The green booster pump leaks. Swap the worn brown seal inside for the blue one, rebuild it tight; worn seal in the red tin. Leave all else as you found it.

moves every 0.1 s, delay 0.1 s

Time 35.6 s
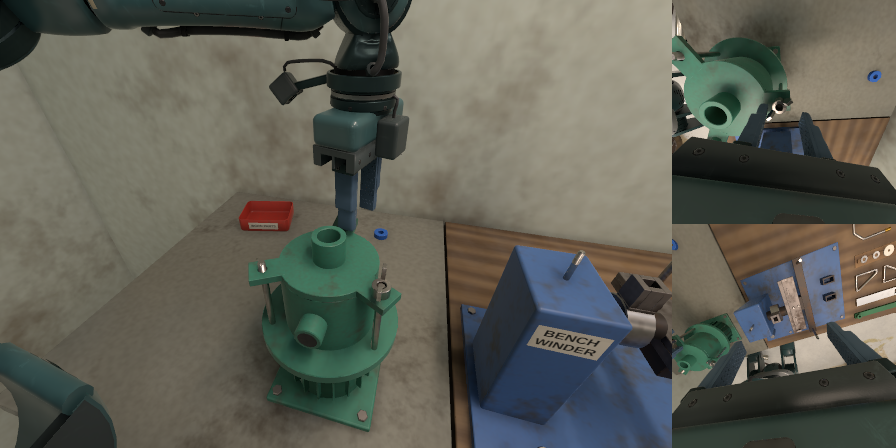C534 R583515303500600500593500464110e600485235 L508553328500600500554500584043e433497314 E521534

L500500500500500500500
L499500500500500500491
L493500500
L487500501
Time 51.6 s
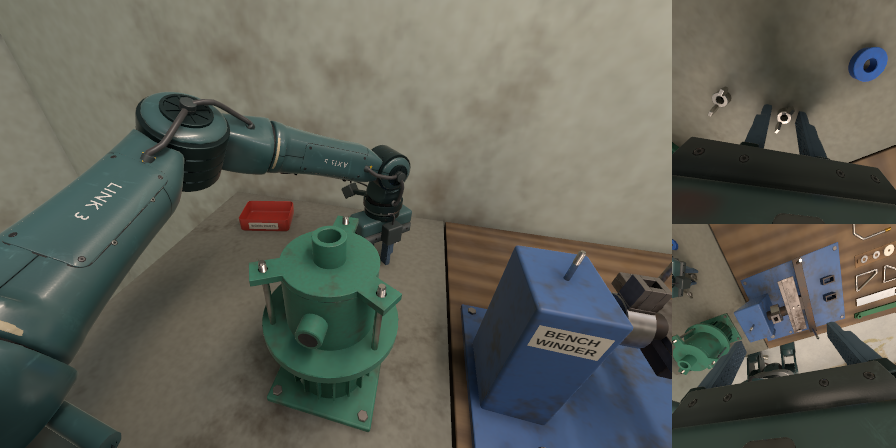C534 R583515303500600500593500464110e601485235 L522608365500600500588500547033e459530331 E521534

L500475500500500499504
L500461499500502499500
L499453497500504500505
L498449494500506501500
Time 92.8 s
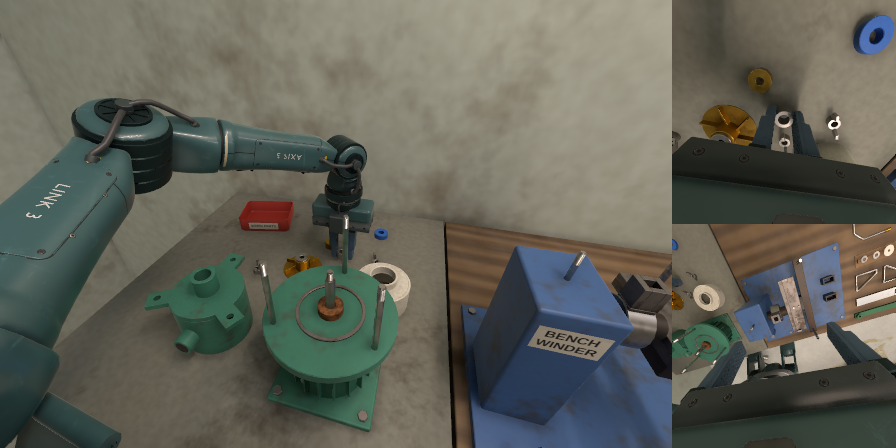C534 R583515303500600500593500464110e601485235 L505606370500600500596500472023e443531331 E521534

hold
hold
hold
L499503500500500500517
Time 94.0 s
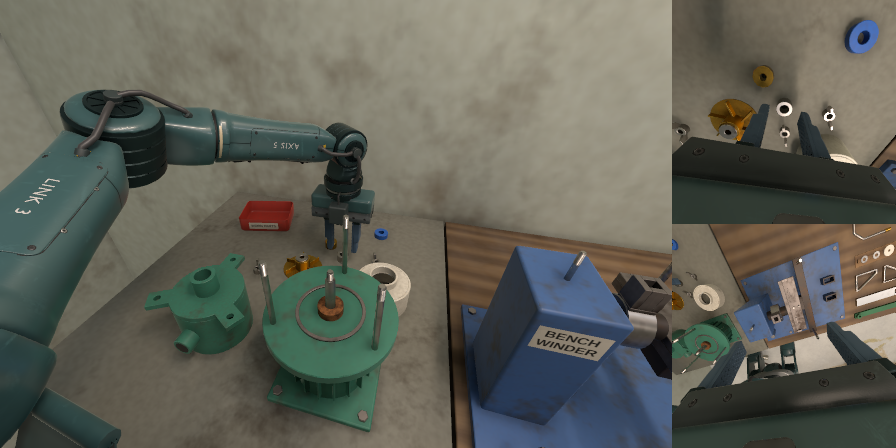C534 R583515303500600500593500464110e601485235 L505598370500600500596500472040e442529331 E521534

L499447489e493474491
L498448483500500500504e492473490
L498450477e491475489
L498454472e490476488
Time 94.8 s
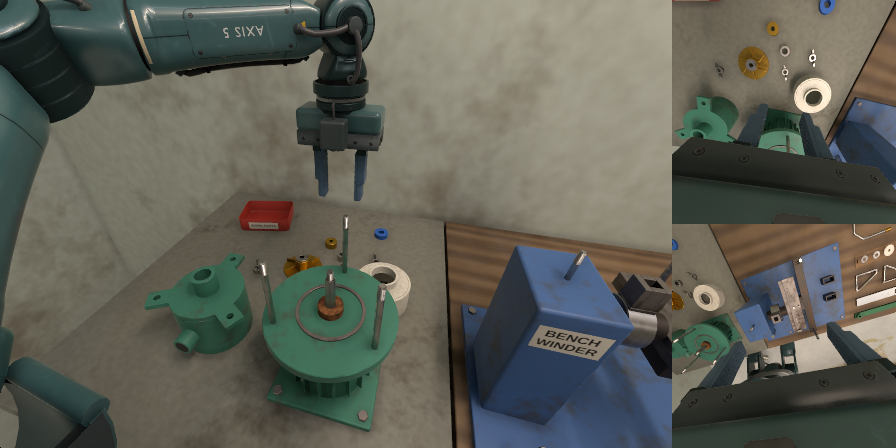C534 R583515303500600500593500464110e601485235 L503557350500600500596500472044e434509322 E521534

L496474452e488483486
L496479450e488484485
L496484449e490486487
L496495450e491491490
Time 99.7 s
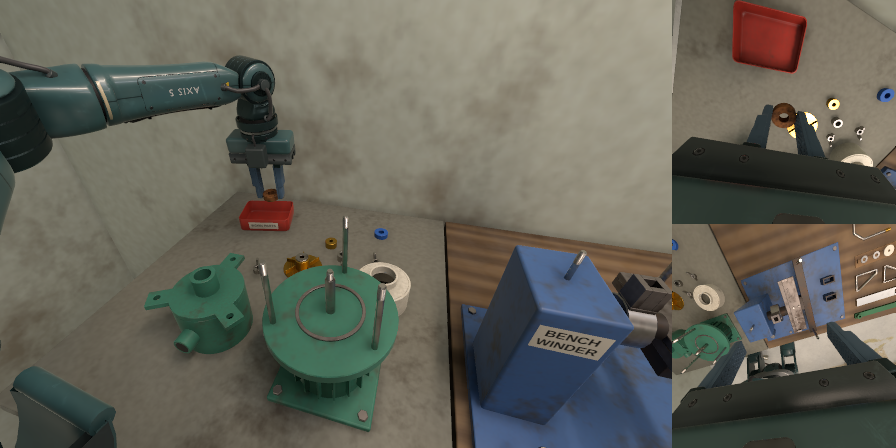C534 R583515303500600500593500464110e601485235 L467577386501599510600500492031e418522322 E521534

L482522542502497500500
L487520534502497500500
L491516524502498500500
L497509512
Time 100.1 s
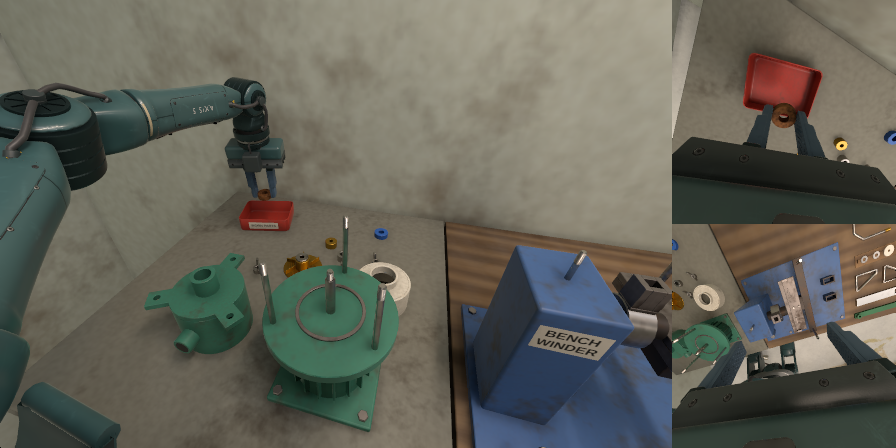C535 R583515303500600500593500464110e601485235 L460587403500599512600500497031e427529328 E521534

L500503504
hold
hold
L499512502
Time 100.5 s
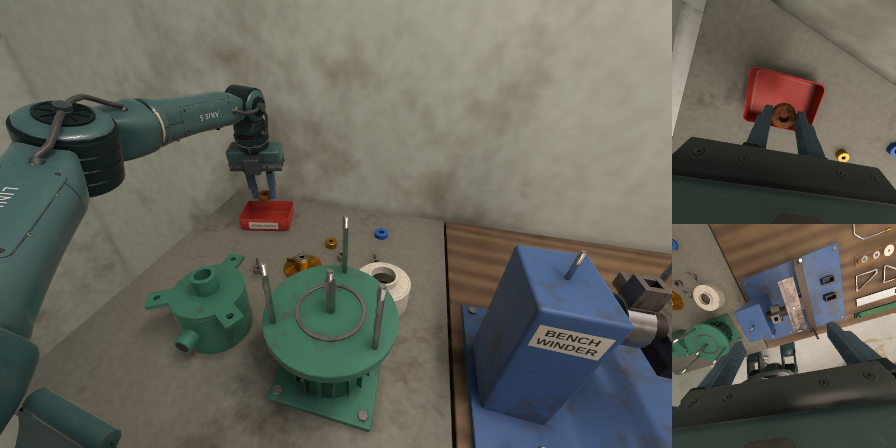C534 R583515303500600500593500464110e601485235 L459590406500599513600500498031e430531329 E521534

L499525504
L499533504
L500533502
L500525501
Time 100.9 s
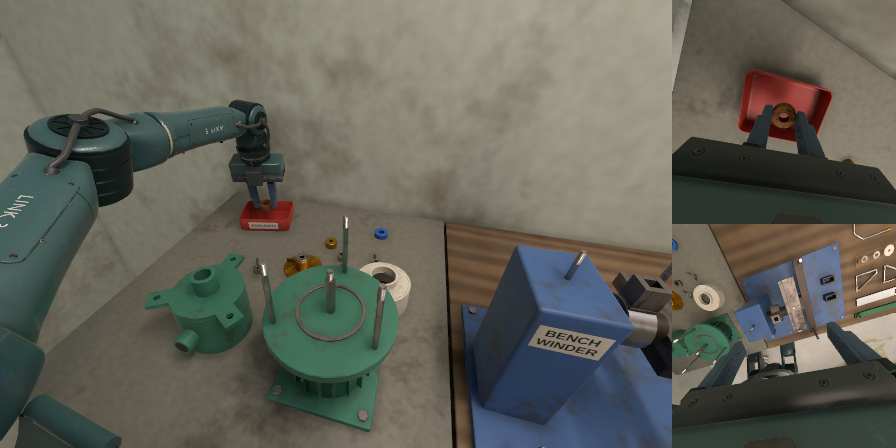C535 R583515303500600500593500464110e601485235 L458598407500599513600500498031e431536330 E521534

L501516500
L501507500
hold
hold
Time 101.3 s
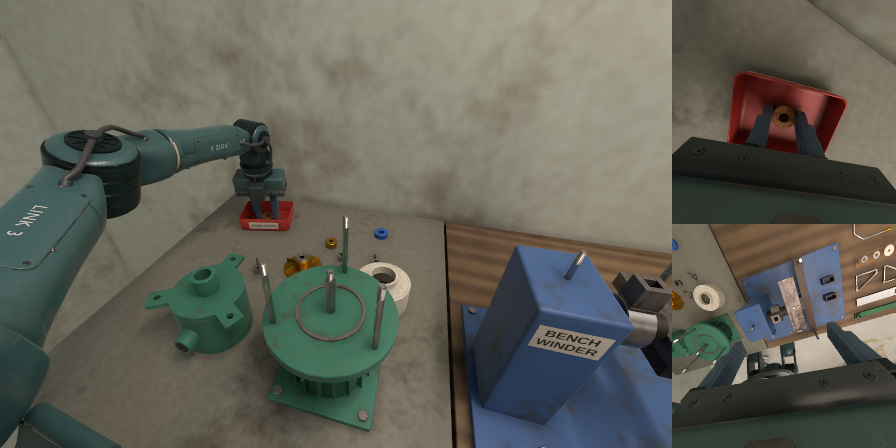C534 R583515303500600500593500464110e601485235 L458606408501599514600500498031e431539331 E521534

hold
L500502500500500500510
L500502500500500500508
hold
hold
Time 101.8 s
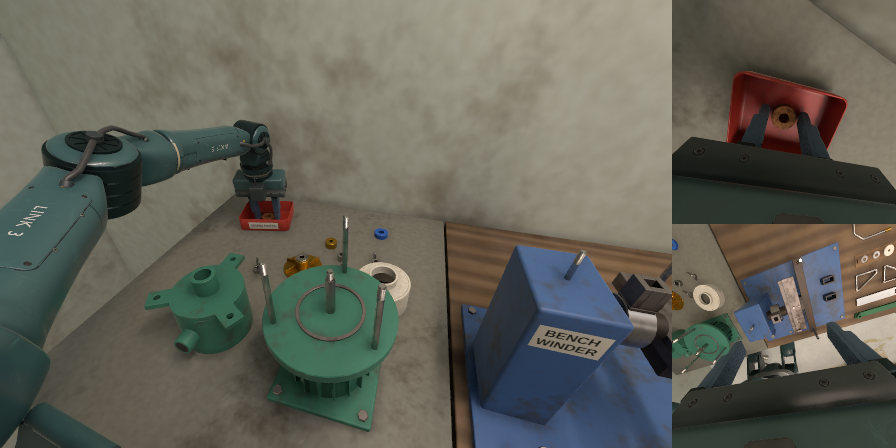C534 R583515303500600500593500464110e601485235 L458606407501599513600500498039e431539331 E521534

L500493500
L500481500
L501473499
L502471499
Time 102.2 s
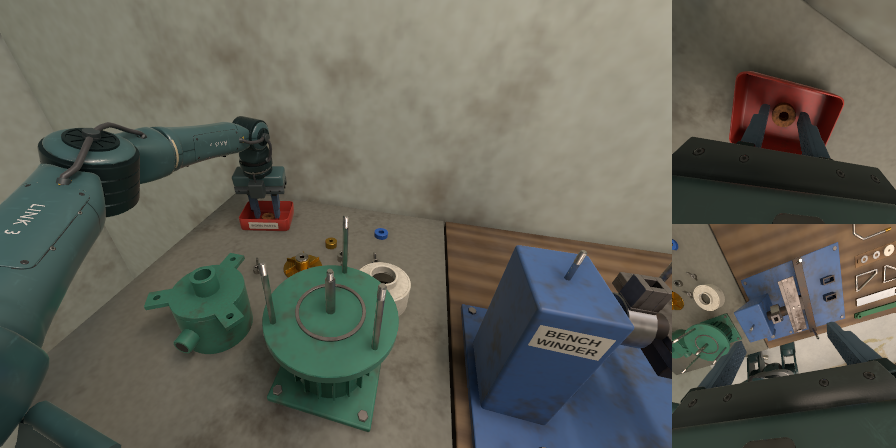C535 R583515303500600500593500464110e601485235 L459603407501599514600500498039e431538330 E521534

L511477498501501500503
L526484495501503500500
L539491492501504500500e513490501
L547496490501505500500e518491502
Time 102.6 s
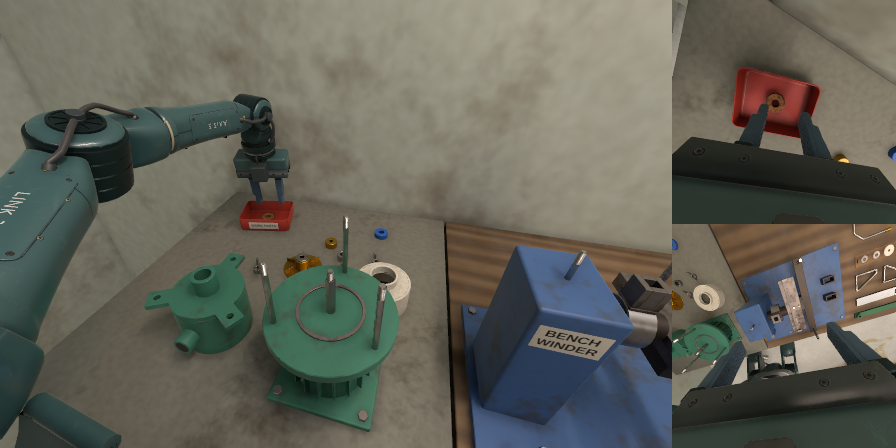C534 R583515303500600500593500464110e601485235 L464593406501599515600500496042e432533330 E521534

L550500490501505500504
L552501490501505499500
L552502490501505499500
L552502489502505500500
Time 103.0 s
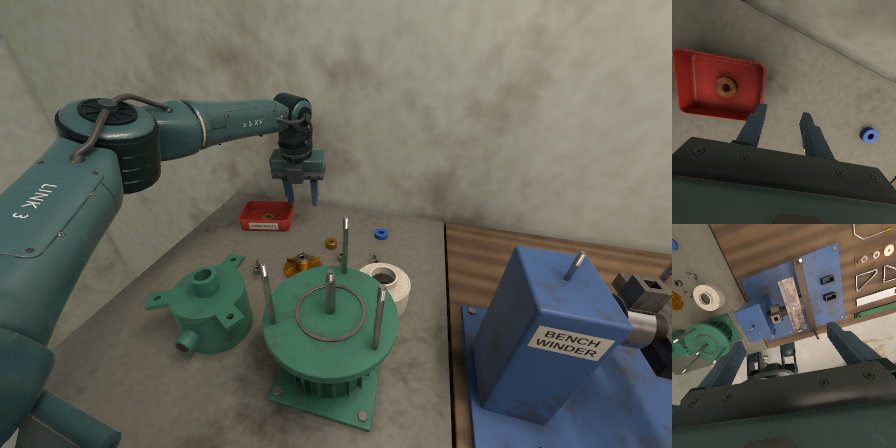C534 R583515303500600500593500464110e601485235 L485592402502599516599499489046e441531331 E521534

L551502489502505500500
L551502489502505500500
L551504490501505500500
L551505490501505500500
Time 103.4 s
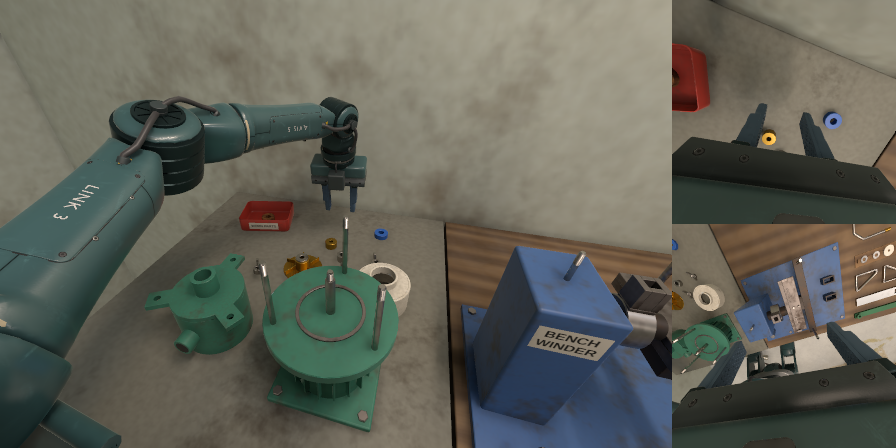C534 R583515303500600500593500464110e601485235 L507593397504598518598500481046e454532332 E521534

L545507491501504500500
L534508493502503499500
L521507496501502499500
L508503499
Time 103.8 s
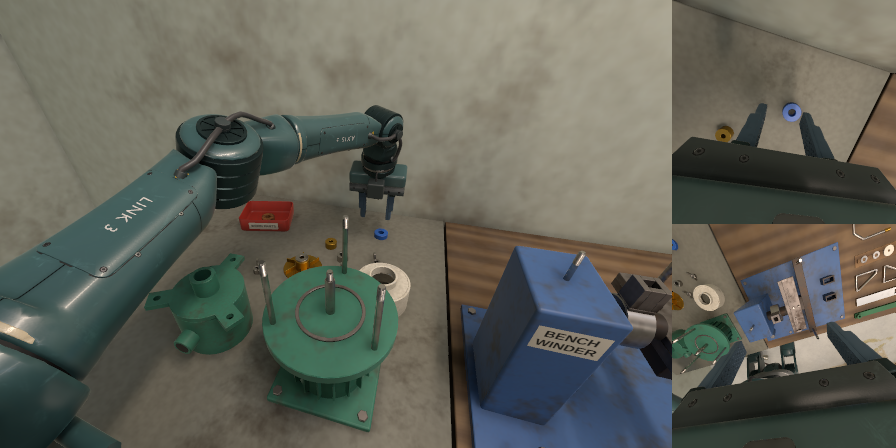C534 R583515303500600500593500464110e601485235 L526596393505598520597500475046e469535330 E521534

hold
hold
L500510499500501500500
L502519497
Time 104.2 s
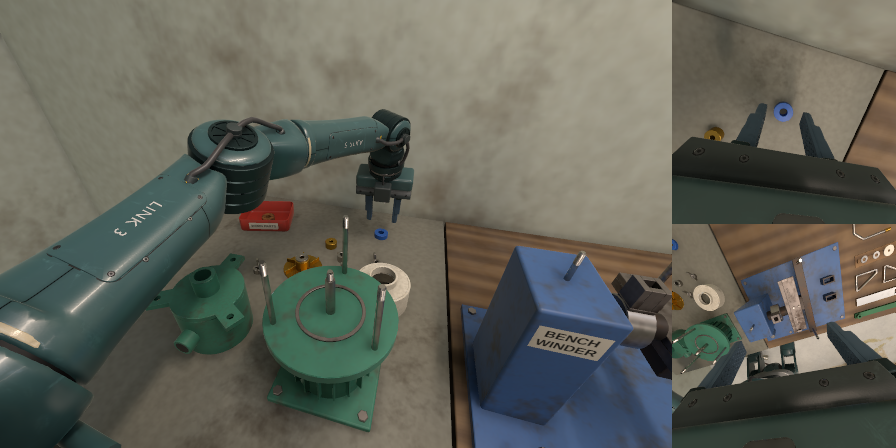C534 R583515303500600500593500464110e601485235 L528597393505598520597500475046e471536329 E521534

L501524497
L500521499
L500515500
L500508500
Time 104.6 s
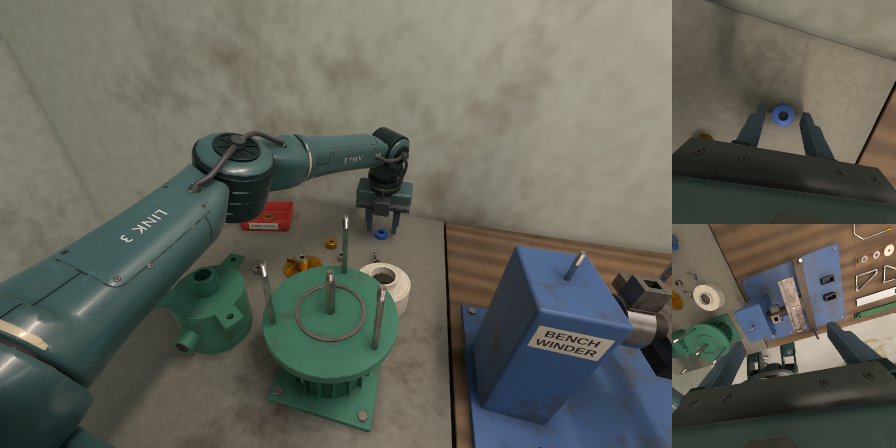C534 R583515303500600500593500464110e601485235 L528606392505598520597500474046e471540330 E521534

hold
hold
hold
L501500500500500500460
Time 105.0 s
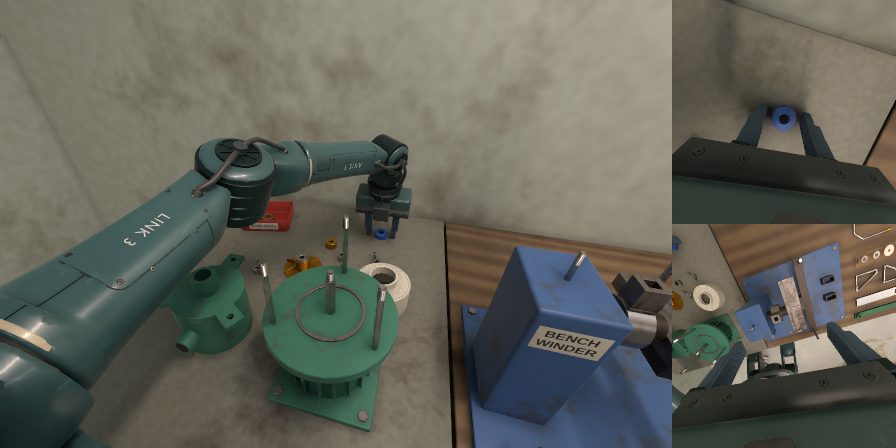C534 R583515303500600500593500464110e601485235 L528608392506598520597500474046e471541330 E521534

L500500500500500500460
L500500500500500500460
L500500500500500500467
hold
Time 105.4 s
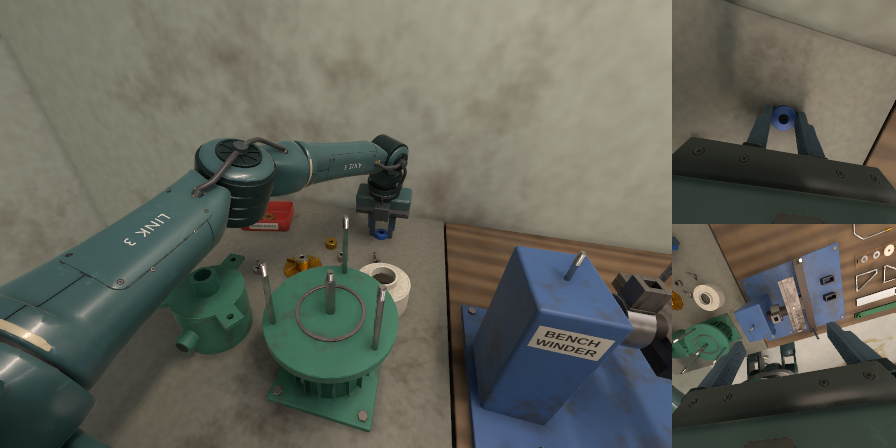C534 R583515303500600500593500464110e601485235 L528608392506598520597500474030e471541330 E521534

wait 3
L499492498
L497486495e491485501
L492488488
L489497481
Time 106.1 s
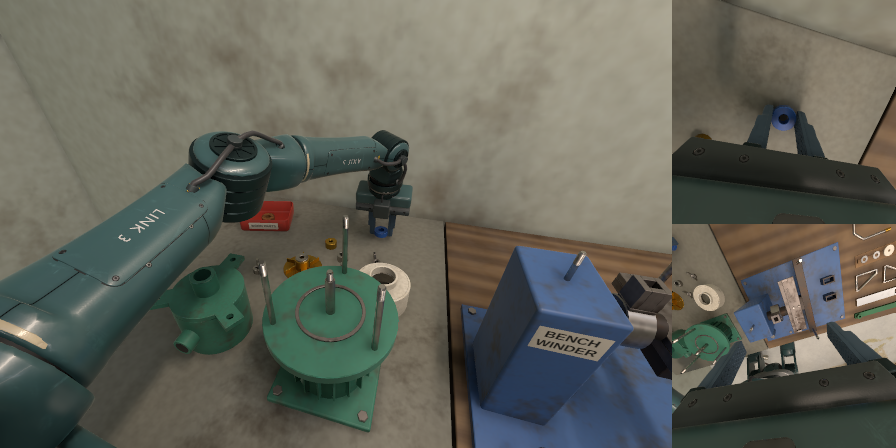C535 R583515303500600500593500464110e601485235 L528605391506598520597500474030e470538330 E521534

L490505484
L494510490
L498511495
L499509498500500500516
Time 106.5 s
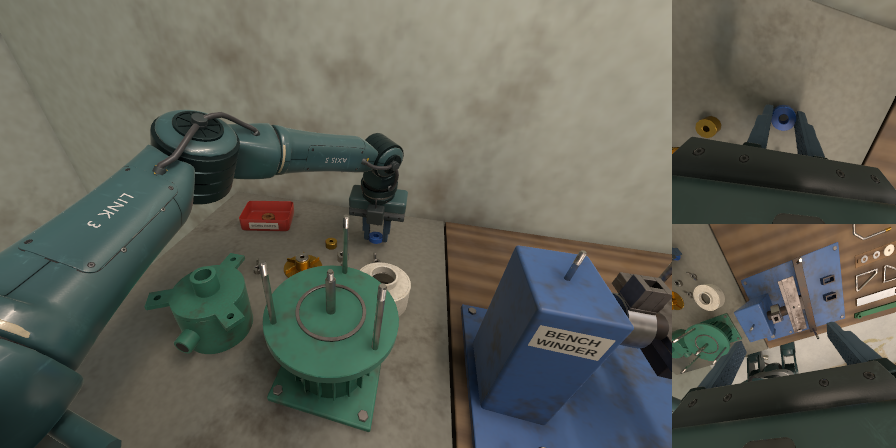C534 R583515303500600500593500464110e601485235 L524606385506598520596500474030e461534331 E521534

L500505500
hold
hold
hold
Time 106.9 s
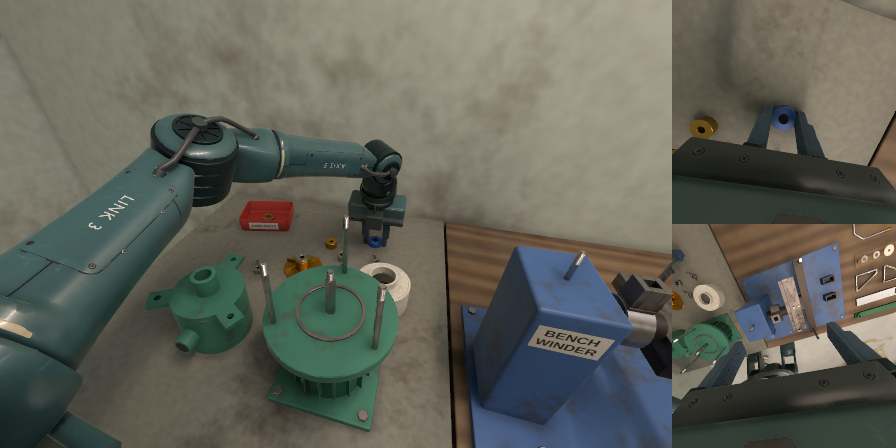C534 R583515303500600500593500464110e601485235 L524608384506598520597500474030e461535332 E521534

hold
hold
hold
hold
